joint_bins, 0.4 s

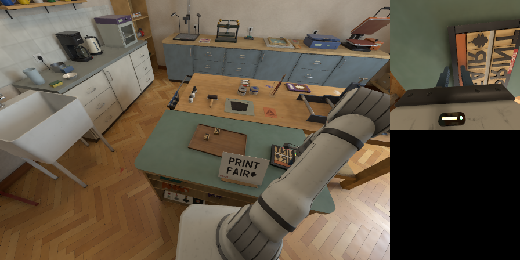R joints 46 44 104 0 31 64, 427 -384 46, 0 0 -100, 94 -35 0, 27. Torso joints 537. Base. Camera 4 154 769, 69 4 -73, 6 -100 0

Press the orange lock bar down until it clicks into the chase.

119 111 123 128 150 137 197 128 128 128 128
